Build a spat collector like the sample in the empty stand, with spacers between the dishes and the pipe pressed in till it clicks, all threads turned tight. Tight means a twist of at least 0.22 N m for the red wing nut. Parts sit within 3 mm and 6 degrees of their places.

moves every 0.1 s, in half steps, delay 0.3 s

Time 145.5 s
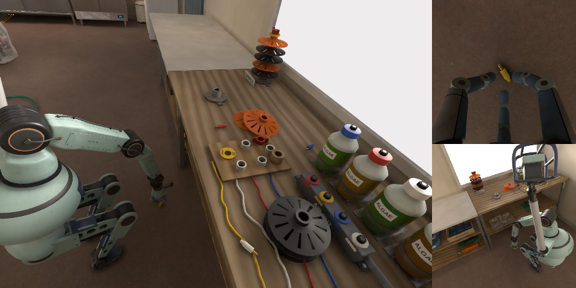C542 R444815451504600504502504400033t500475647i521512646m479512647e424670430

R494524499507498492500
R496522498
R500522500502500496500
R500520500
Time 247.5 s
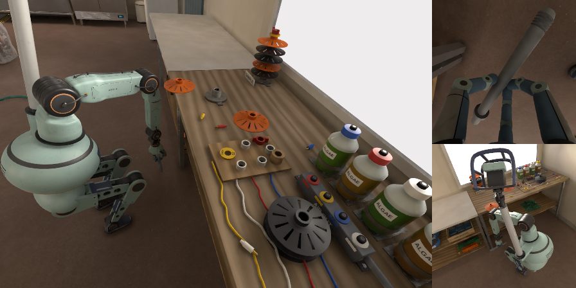C542 R429769509500600506407502463013t500479645i506510641m495510641e429620498

R448416531492498509500
R445414523488506511500
R445414516486512511500
R447410512486520511500
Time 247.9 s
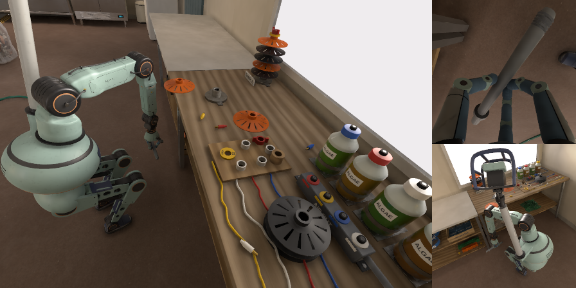C542 R419751518493600503409495458013t500479645i506510641m495510641e422603503

R456410510486526508500
R469406518488534504500
R479402525490544500500
R486404528492554499500
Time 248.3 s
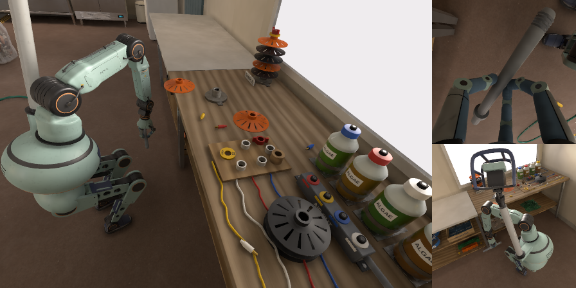C542 R408731520486599494405485472013t500479645i506510641m495510641e414585504

R490406527492564496500
R496412525492570493500
R499416523492572493500
R501420519492574493500
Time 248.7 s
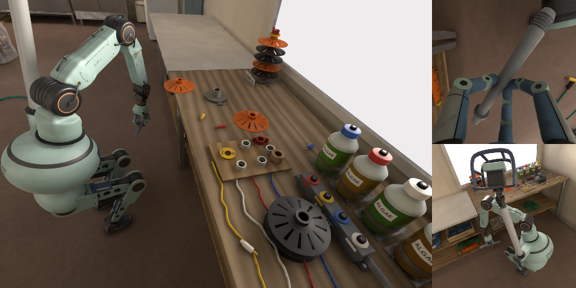C542 R404709526486599493402487513013t500479645i506510641m495510641e408567499

R502422516494574492500
R501418514494574492500
R498416511495574494500
R498416507495574494500
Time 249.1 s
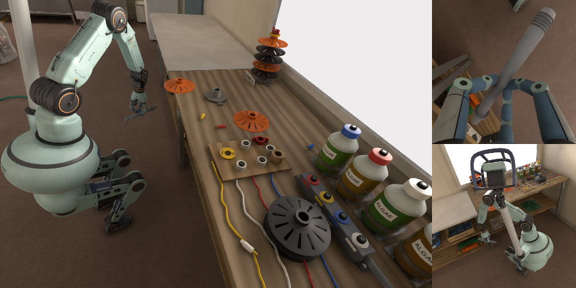C542 R404691530489599496423494564013t500479645i506510641m495510641e403554491

R500412503497576492500
R499414498497574492500
R499418496498574494500
R501420494498574494500
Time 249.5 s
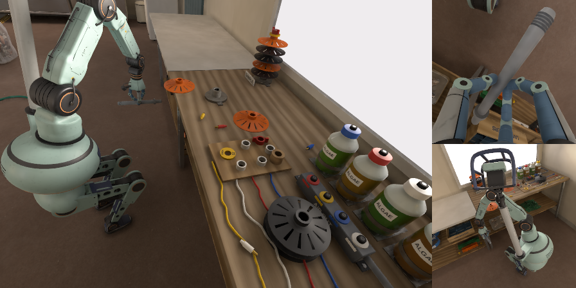C542 R404672532493600498470500595013t500479645i506510641m495510641e398542481

R503420490499574496500
R502430489499564496500
R502444489499554496500
R502460493500540497500
